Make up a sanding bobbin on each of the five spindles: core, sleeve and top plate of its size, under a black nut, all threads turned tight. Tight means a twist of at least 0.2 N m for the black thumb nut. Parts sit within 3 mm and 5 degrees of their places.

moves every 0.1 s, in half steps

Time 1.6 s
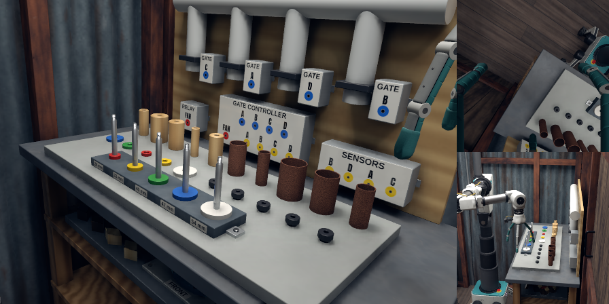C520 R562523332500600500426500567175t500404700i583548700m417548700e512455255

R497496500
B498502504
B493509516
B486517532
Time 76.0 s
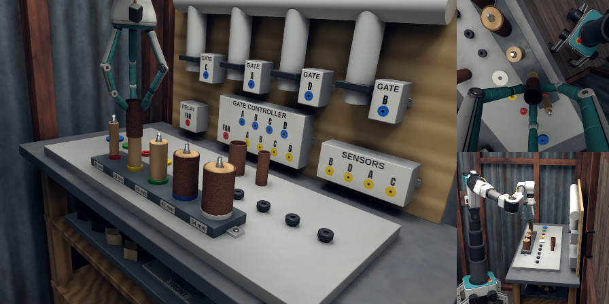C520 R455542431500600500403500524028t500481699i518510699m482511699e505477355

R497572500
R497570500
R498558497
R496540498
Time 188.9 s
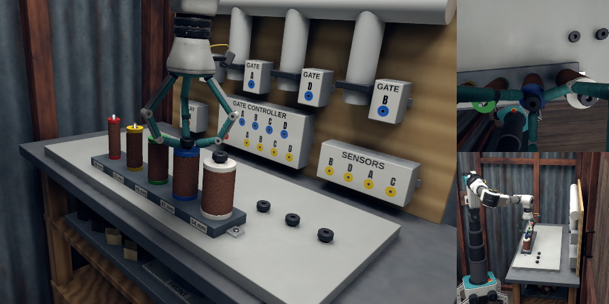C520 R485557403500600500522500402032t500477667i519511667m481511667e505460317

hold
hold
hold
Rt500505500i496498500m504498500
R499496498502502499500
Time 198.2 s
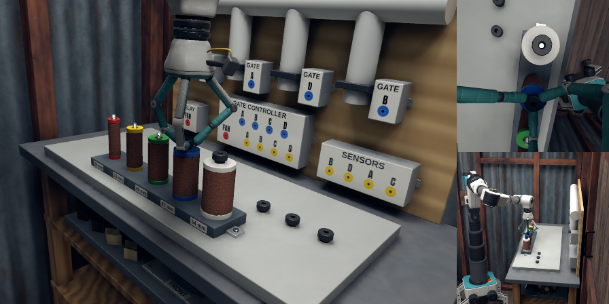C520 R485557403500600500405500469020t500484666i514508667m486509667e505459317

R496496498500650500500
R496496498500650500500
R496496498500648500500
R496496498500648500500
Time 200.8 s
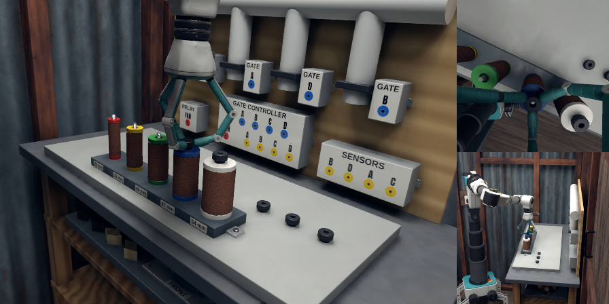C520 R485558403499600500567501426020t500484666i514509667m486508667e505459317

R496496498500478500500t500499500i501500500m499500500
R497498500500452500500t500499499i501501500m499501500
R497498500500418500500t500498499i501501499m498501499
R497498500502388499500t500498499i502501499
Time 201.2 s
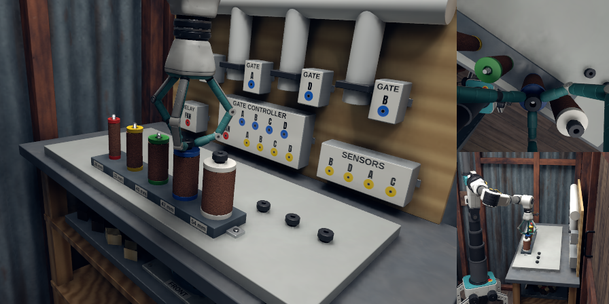C520 R485557403499600500582501443025t500482667i516510667m483509667e505459317

R499496498502368499500t500496500i504501500m497502500
R499496498502360499500t500498500i503501500
R497496500500358500500t500498500m498502500
R497498500500358500500t500499501m499501500
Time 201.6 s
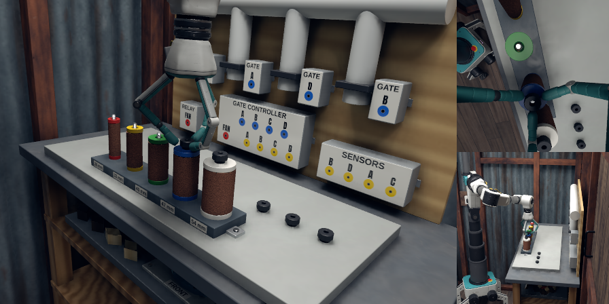C520 R485557403500600500599500516031t500478666i519511667m481511667e505458317

R496498501499358498500
R496498498499358498500i501500501
R496498498500358500500
R496498498500358500500
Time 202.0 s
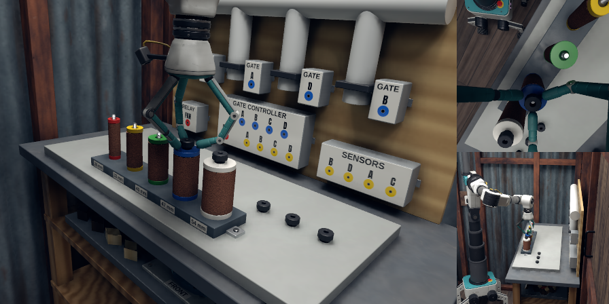C520 R485557403500600500564500576033t500477667i519511667m480511667e505459318

R497496500500358500500
R497496500500358500500
R497498500500358500500
R497498500500358500500
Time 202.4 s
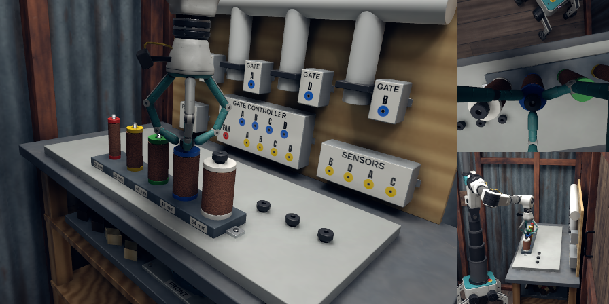C520 R485557403500600500479500598033t500477667i520511668m480511667e505459318

R497498500502358499500
R497496500502356499500
R496498498500356500500
R496498498499364498500
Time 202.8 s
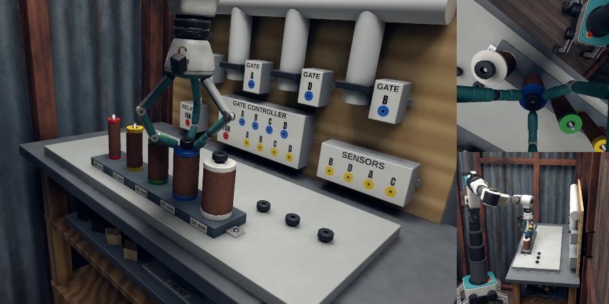C520 R485557403500600500414500551033t500477667i520511668m480511667e505459317

R496498498500404500500e499500496
R497498500500448500500
R497496500500482500500
hold
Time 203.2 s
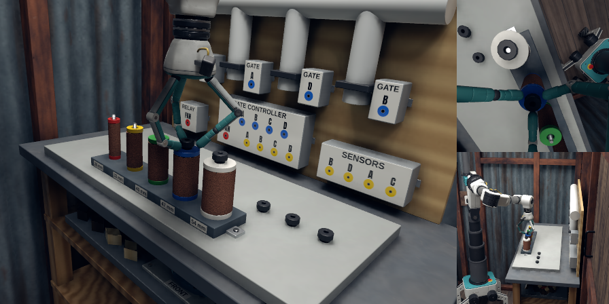C520 R485557403500600500401500511033t500477667i520511668m480511667e505460317

hold
hold
Rt500505500i495497500m504498500
R496496498500502500500
R496496498500506500500t500505500m504498500
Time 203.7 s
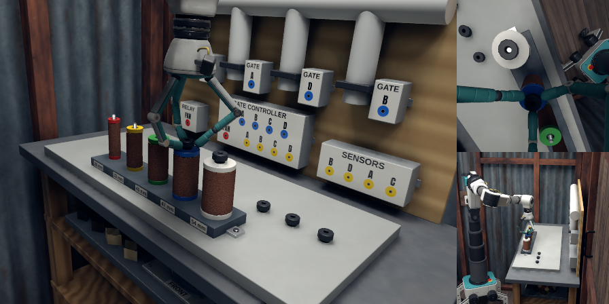C520 R485557403500600500401500511025t500481667i516509668m483510667e505460317

R497494500500512500500t500501500i496498500m504498500
R497496500502528499500i499500499m501500500
R497496500502548499500t500509495i490494494m509495495
R497496500500582500500t500517489i481489487m518489488
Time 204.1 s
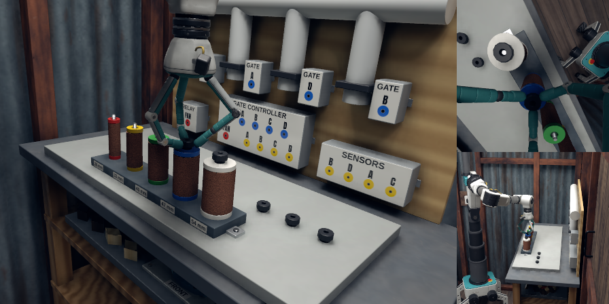C520 R485557403500600500403500524022t500483667i515508668m485509667e505459317

R497496500500610500500t500522485i474486481m524485482
R497496500500630500500i475486482
R497496500500638500500t500519487
R497494500500640500500t500519488
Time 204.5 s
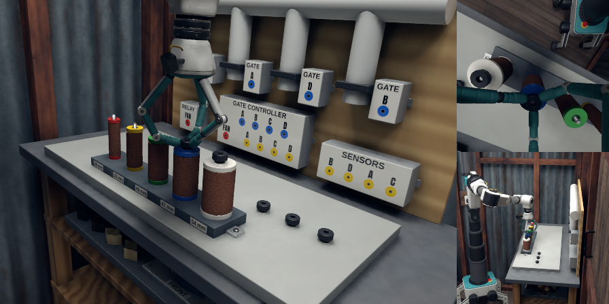C520 R485557403500600500439500579020t500485665i515508667m486509666e505459317

R497494500500640500500
R497494500499640498500
R497494500499640498500
R497496500498640501500
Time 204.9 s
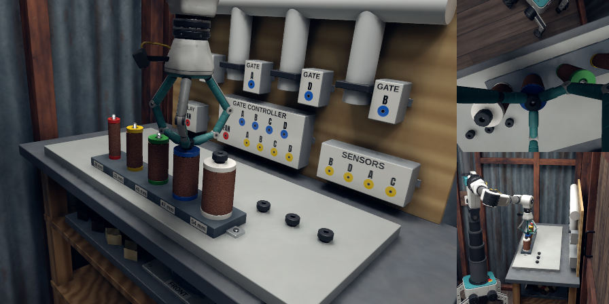C520 R485557403500600500515500599020t500485665i515508667m486509666e505459317

R499496498498640501500i474487482m523484483
R499496498498632501500
R500496497500620500500
R499496496500608500500
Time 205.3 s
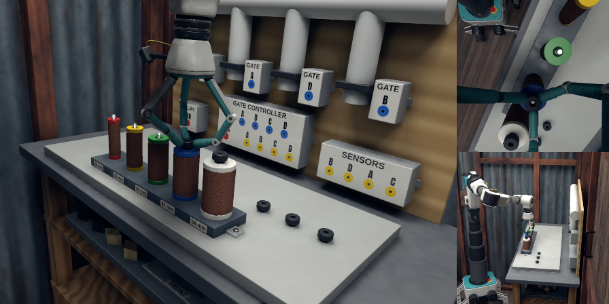C520 R485557403500600500574500568020t500485665i515508667m486509666e505459317

R499496496500600500500
R499496496498592501500
R498496494498586501500
R498496494498582501500
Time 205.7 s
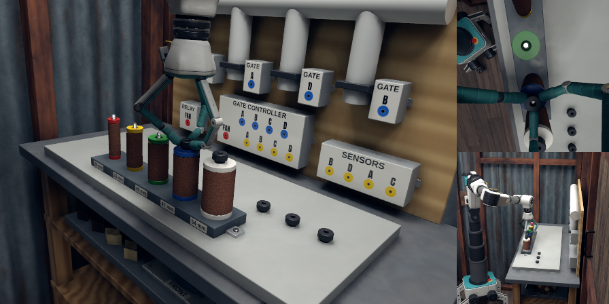C520 R485557403500600500599500512020t500484665i515507667m487509666e505459317

R498496494500580500500t500519489i473489482m522483483
R498496494501578502500
R497496492501574502500
R495496494500572503500
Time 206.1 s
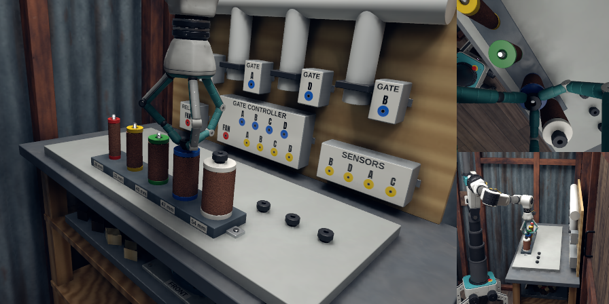C520 R485557403500600500595500468020t500484666i516506667m488510666e505458317

R495496494498572501500i471491482m520482483
R496496495498572501500
R496496495500566500500i470493482m519480483
R496496495501548502500
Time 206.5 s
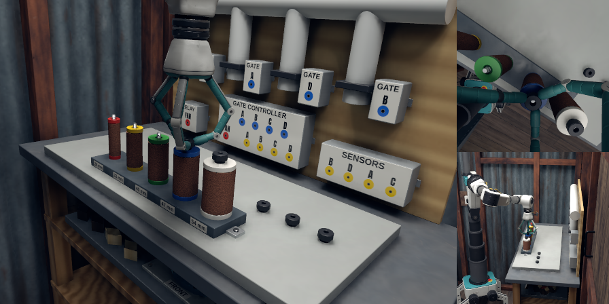C520 R485557403500600500575500434021t500484666i518505667m489511666e505459317

Ri469494482m518479483
R496496495
Ri467497481m516477483
hold
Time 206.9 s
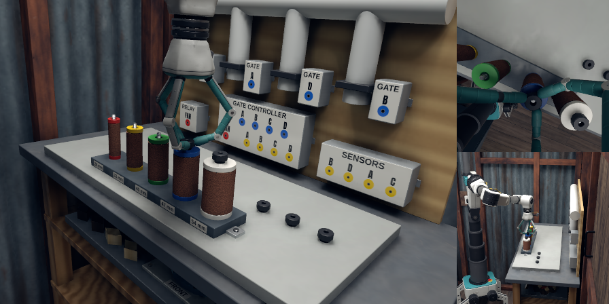C520 R485557403500600500568500426021t500484666i518504667m490513666e505458317

Ri466498481m516476482
Rt500510495i484495492m510489492
Rt500501500i500500501m501500500
Rt500499500m499500500
R498496497t500499499i500501500m498501500
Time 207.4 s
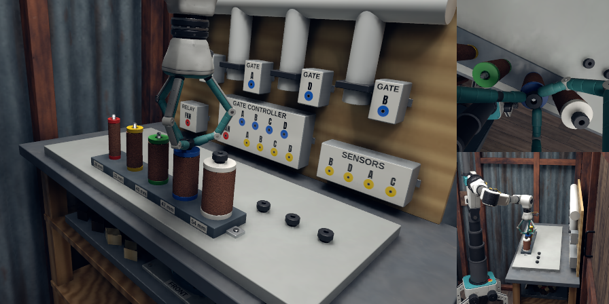C520 R484557403500600500567500426024t500482667i521503668m490513666e505458317

Rt500498499i500502499m497501500
Rt500498499i501502499m497502500
Rt500493500i504507499m492502500
Rt500492501i503507500m491501501
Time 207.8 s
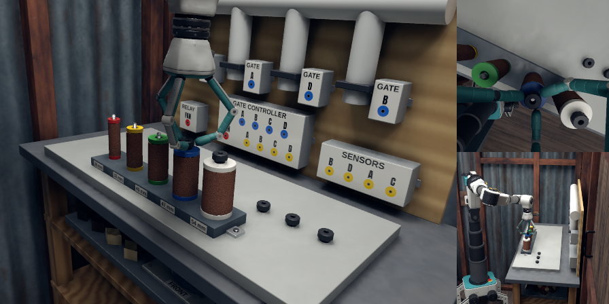C520 R485557402500600500567500426034t500477666i523508667m484515667e505458316

Rt500495501i501506500m493499501
Rt500500501
R496496498500496500500i499501500
R496496498500490500500m499499500
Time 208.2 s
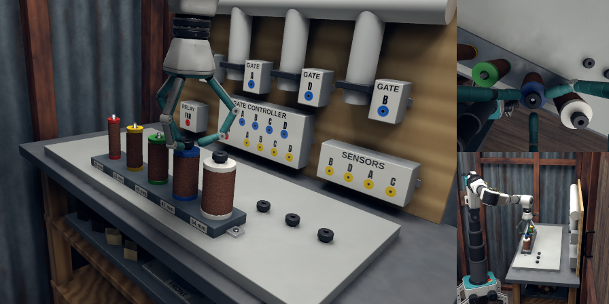C520 R485557402499600500568501426038t500475667i523512667m479513667e505458316

R497496500500470500500
R497494500500440500500
R497492500500408500500
R497490500500382500500
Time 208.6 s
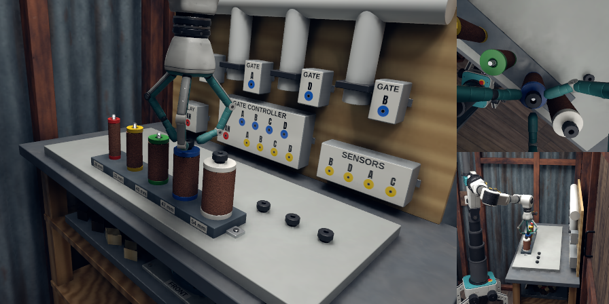C520 R485556402499600500589501455038t500475667i522512667m478513667e504458316

R497488500500366500500
R499486498500356500500
R500484497502354499500
R502482499502352499500
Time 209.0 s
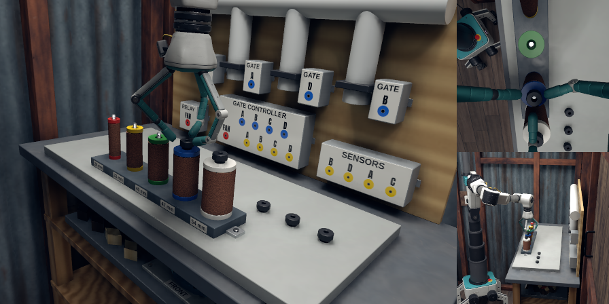C520 R485554402499600500594501533038t500475667i522512667m478513667e504457316

R504478499500352500500e500492493
R510474500499352498500e498494494
R516472501499352498500e498492491
R519476499500354500500
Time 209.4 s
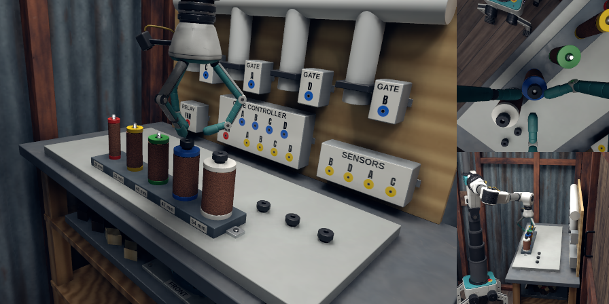C520 R487551402500600500537500593038t500475667i522512667m478513667e504456315

R524476499500354500500
R532480499500354500500
R537486500500352500500
R542492499500352500500
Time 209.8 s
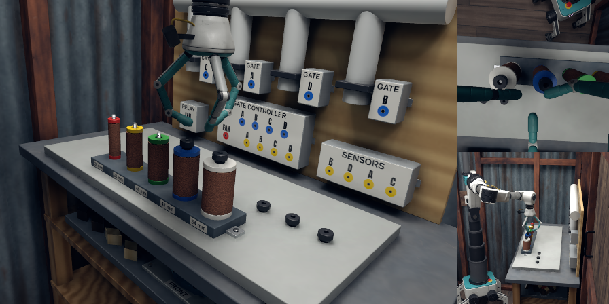C520 R493548403500600500456500590038t500475667i522512667m478513667e504453314

R543498498500352500500
R543502498500352497500
R544508500502352499500
R543512501502352499500
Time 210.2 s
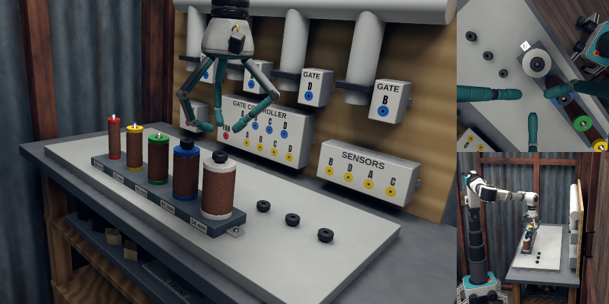C520 R501549403500600500404500526038t500475667i522512667m478513667e503452314

R542518499500352500500
R539522499500352497500
R536526498502366499500
R534528500502388499500
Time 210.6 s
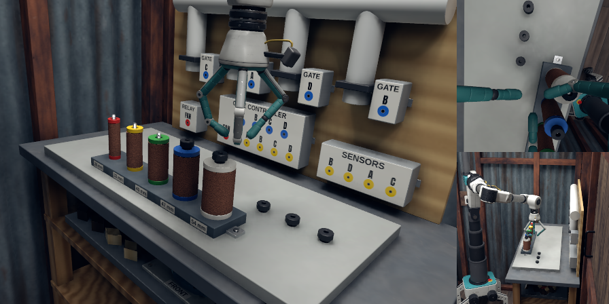C520 R508553403500600500415500448038t500475667i522512667m478513667e504453314

R540544498502422499500
R552568499500456497500
R557588500
R553596501
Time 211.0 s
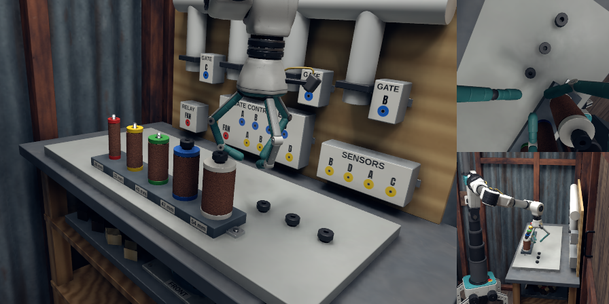C520 R516565403500600500431500427038t500475667i522512667m478513667e505458316

R540586498
R526566498
R513546498
R506526498
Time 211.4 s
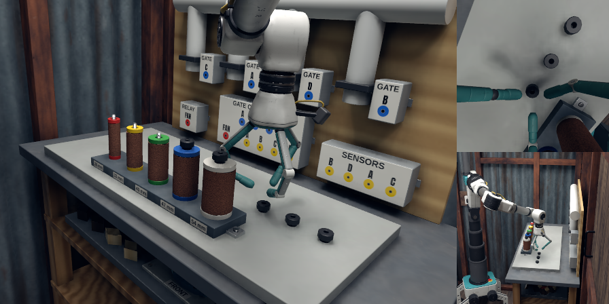C520 R521576403500600500431500427038t500475667i522512667m478513667e505465319

R502512499500500500500
hold
hold
hold
R496510501
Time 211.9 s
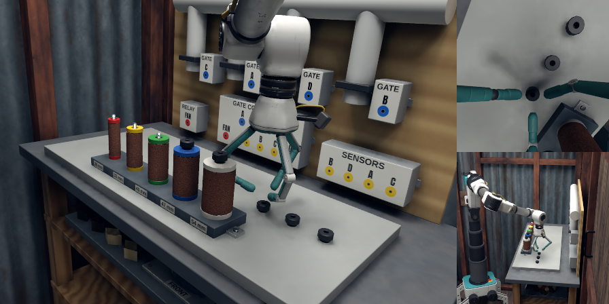C520 R522577403500600500431500427038t500475667i522512667m478513667e505466320

R496524501
R497536500
R497538500
R499530498
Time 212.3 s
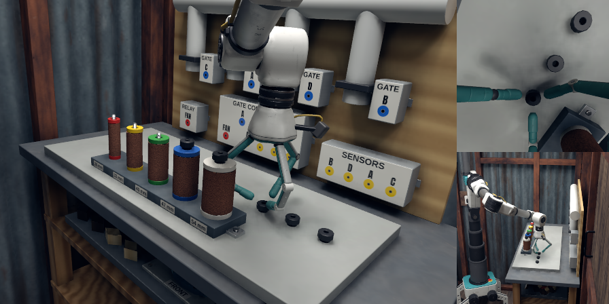C520 R522582403500600500431500427038t500475667i522512667m478513667e505470321

R496520498
hold
hold
hold
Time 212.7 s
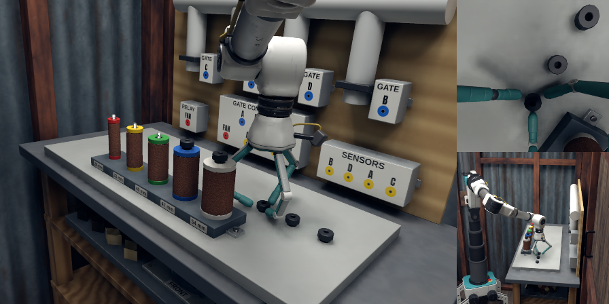C520 R522585403500600500431500427038t500475667i522512667m478513667e505471321

hold
Rt500505500i496498500m504498500
hold
Rt500505500i496498500m504498500
Rt500505500i496498500m504498500
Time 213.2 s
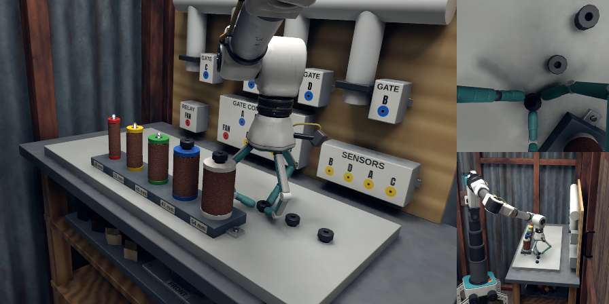C520 R522585403500600500431500427028t500480667i518510667m482510667e505471321

Rt500505500i496498500m504498500
Rt500505500i496498500m504497500
Rt500501500i499500500m501499500
Rt500502498i496498498m503498498
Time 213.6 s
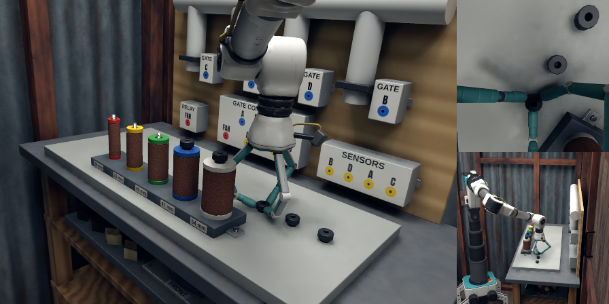C520 R522585403500600500431500427023t500483668i516509668m484509668e505471321

Rt500505496i494496496m506496496
Rt500506496i492495495m508495495
R497492500i493496496m507496496
R497480500
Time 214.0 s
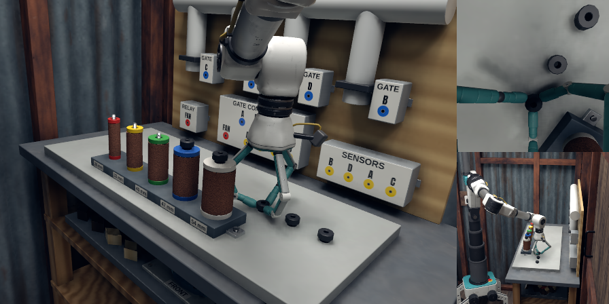C520 R522585403500600500431500427021t500484666i515509666m485509667e505471321

R493458500
R486430501
R470406507
R451388511
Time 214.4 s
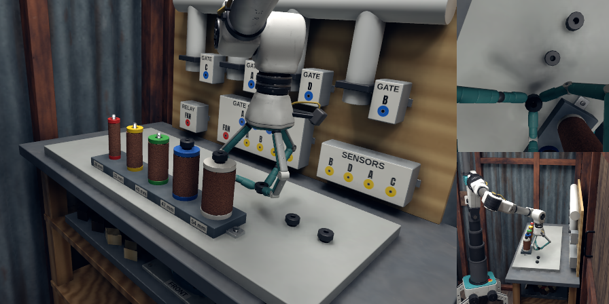C520 R519574403500600500431500427021t500485666i515509666m485509667e505466320

R429384518500490500500
R409390522500474500500
R394402528500450500500
R382418532498426501500
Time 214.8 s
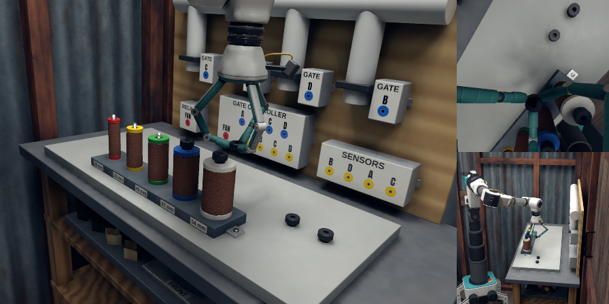C520 R505556408501600501445501417021t500485666i515509666m485509667e505460318

R373438534498410501500
R366456537498400501500
R369474534498396501500
R378492533500396500500
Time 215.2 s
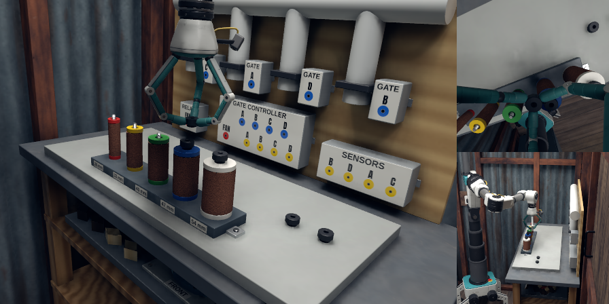C520 R486550413500600500491500400021t500485666i515509666m485509667e506469324

R400506526500404500500
R423516520501422502500
R447516512500444503500
R468514506500468503500
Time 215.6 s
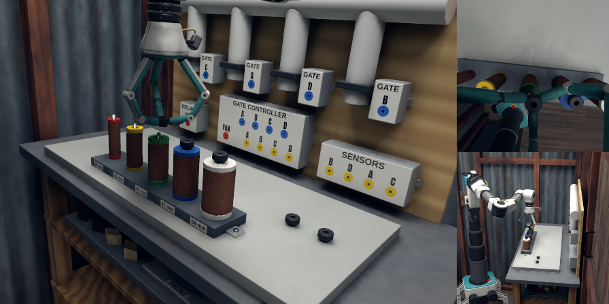C520 R471552417500600500541500409021t500485666i515509666m485509667e505480331

hold
R493502500500496500500
hold
hold
R496502501
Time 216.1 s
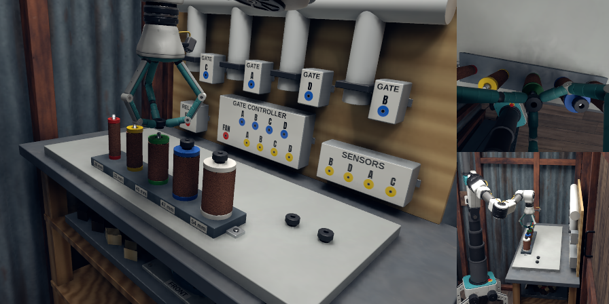C520 R470553417499600500544500410021t500485666i515509666m485509667e505482332

R496506501
R496510501
R496512501
R497514500
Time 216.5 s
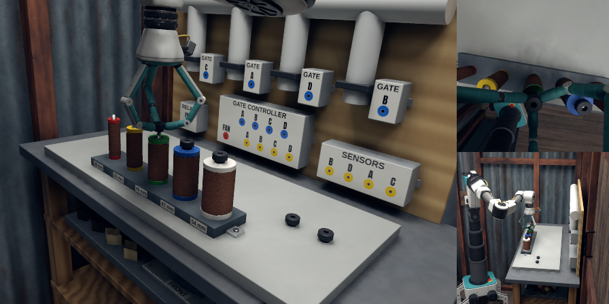C520 R470555418499600500544500410021t500485666i515509666m485509667e505483333

R497514500
hold
R497506500502504499500
R497500500502522499500
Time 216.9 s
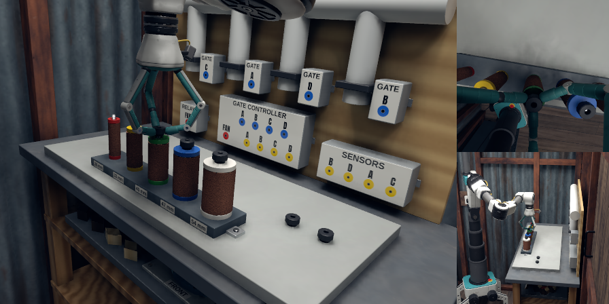C520 R470557418499600500543501410021t500485666i515509666m485509666e504484333

R496498498502548499500t500504499
R498498497500586500500
R498498497500620500500
R498500497498640501500
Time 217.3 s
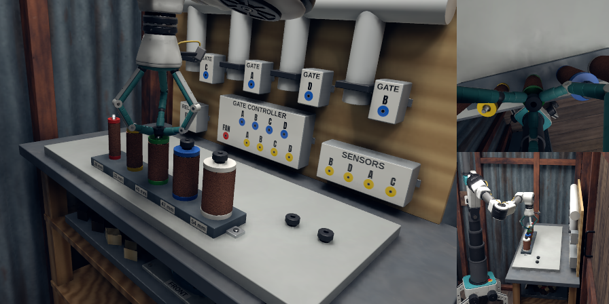C520 R470557418500600501495501400021t500484667i516508666m486509666e504484332

R498500497498650501500
R498500497498652501500
R498498497500652500500
R496498498499652498500e502498499
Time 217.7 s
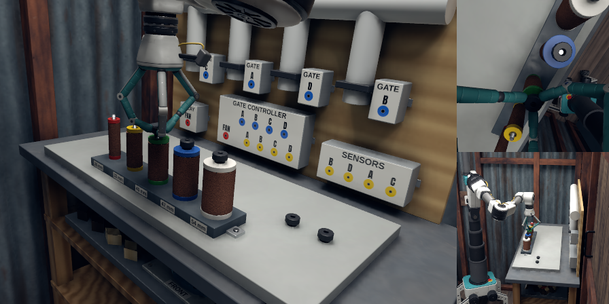C520 R470557417500600501421500439021t500484667i516508666m486509666e504485332

R495498496499652498500
R496498498500652500500
R496498498500652500500t500506497i493499497m505495497
R496498498500652500500
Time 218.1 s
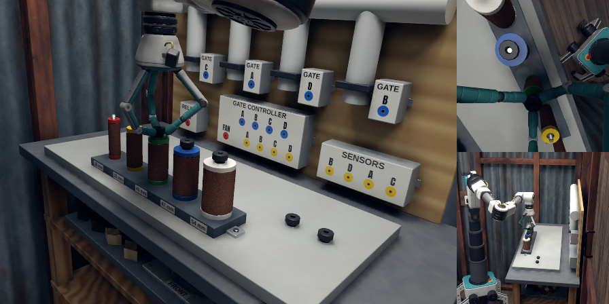C520 R470557417500600500402500522021t500484667i515508666m485508666e504486332

R496498498500652500500
R494498499500652500500
R494498499500652500500
R494498499500652500500
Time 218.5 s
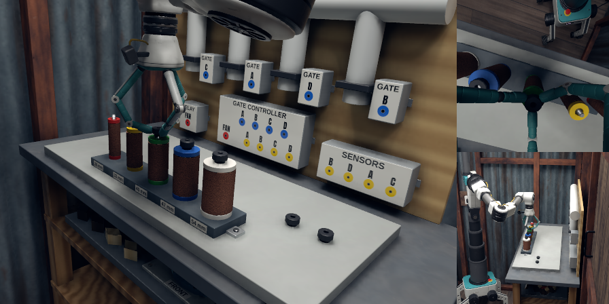C520 R470557417500600500453500589021t500484667i515509666m485508666e503488332

R496498501500652500500
R496498501500652500500
R497498500500652500500t500505497i494497498m507496497
R497498500500652500500
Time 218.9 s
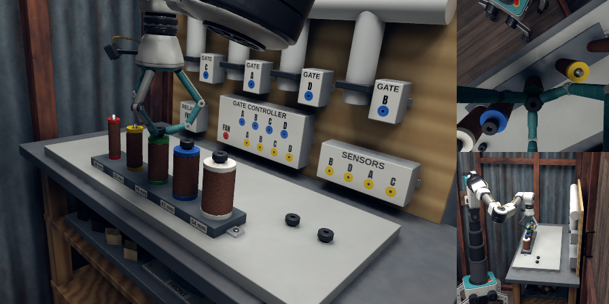C520 R470557417499600500538501593021t500484666i515509666m485508666e503490332

R497498500500652500500e493520490
R497498500500652500500
R497498500499652498500
R497498500499652498500
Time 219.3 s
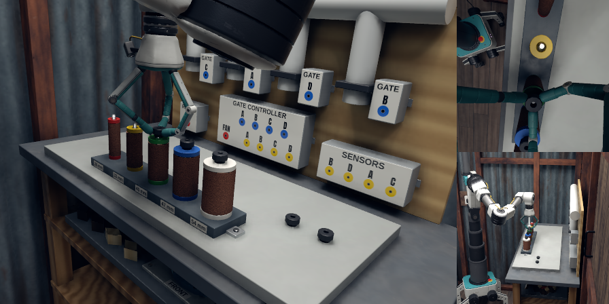C520 R470557417499600500591501541021t500484666i515509667m485509666e501494332

R497498500499652498500
R499498498500652500500
R499498498500644500500
R499498498500604500500
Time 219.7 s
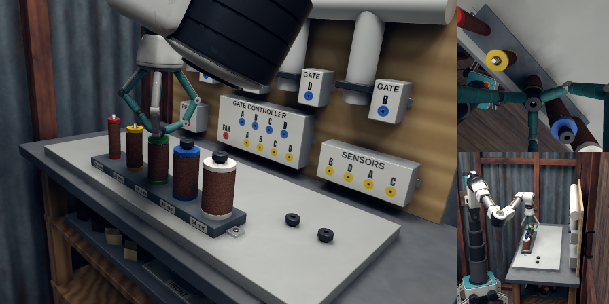C520 R470557417499600500586501449021t500484666i515508667m486508666e500499332

R499498498500558500500
hold
hold
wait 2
Rt500503499i497498499m503498499
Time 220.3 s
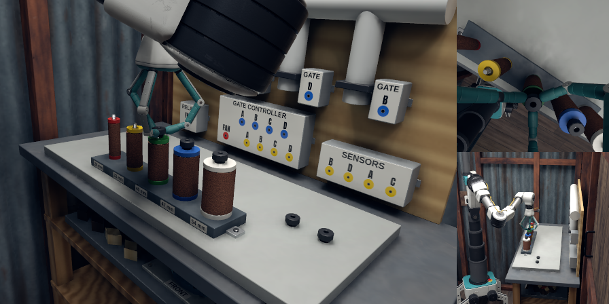C520 R470557417499600500577501436021t500484666i515508667m486508666e499500332

R498498497500494500500t500501500i499500500m501500500
R496498498500476500500t500499500i501501500m499500500
R497498500500450500500t500499500i501501500m499501500
R497498500500414500500t500498500i502501500m498501500
